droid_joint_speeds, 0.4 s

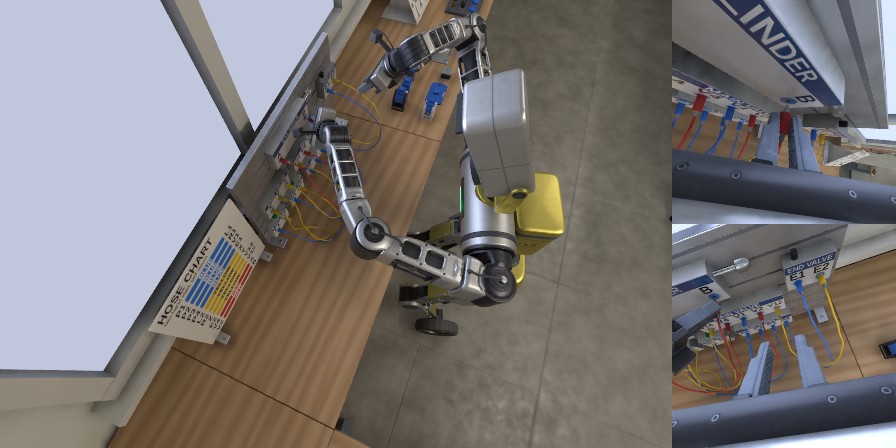R joints 149 69 -109 123 -91 97 -112, 402 -325 402, 59 -22 -77, -35 -94 0, 27. L joints 102 -8 -90 62 -98 40 -100, 553 -243 326, 48 -69 -54, -18 -68 71, 12. Torso joints 362. Base. Camera 329 456 1155, 11 -39 -91, -99 -14 -6

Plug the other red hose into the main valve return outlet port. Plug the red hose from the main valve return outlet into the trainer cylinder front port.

[0.00, 0.00, 0.00, 0.00, 0.00, 0.00, 0.00, 0.76, -0.02, -0.03, 0.02, -0.07, 0.04, 0.00, -0.08, 1.00, 0.000, 0.000, 0.000, 0.000]
